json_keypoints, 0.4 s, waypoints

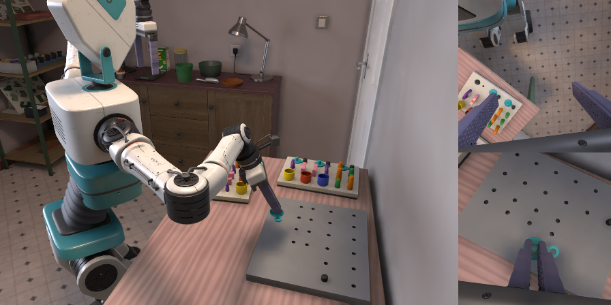R 407 -437 919, 38 -25 -89, -53 -85 0, 10. L 309 208 1214, 0 0 -100, 0 100 0, 128. Camera -212 -1112 1555, 50 74 -45, 83 -56 0
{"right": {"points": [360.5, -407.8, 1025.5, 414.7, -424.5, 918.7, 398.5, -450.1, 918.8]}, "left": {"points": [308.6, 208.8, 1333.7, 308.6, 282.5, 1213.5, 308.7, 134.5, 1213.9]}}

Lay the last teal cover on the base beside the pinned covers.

{"right": {"points": [374.6, -362.7, 1025.5, 427.5, -345.3, 918.7, 430.1, -365.2, 918.7]}, "left": {"points": [308.7, 208.9, 1333.6, 308.5, 282.5, 1213.4, 308.8, 134.5, 1213.8]}}
